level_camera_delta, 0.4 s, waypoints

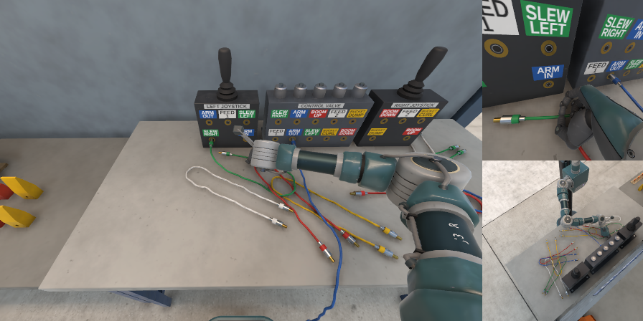R 36 522 494, -39 88 26, 57 1 82, 0, tips 19 37 107, 22 50 108, 6 43 68, -10 40 60, -21 41 55. Base. Head 0 47. Camera 520, 0 73 68, 100 0 0

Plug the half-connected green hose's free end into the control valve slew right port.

R529503466499527501500t500508496i499493495m500500496r500501496l500501497 B500500500
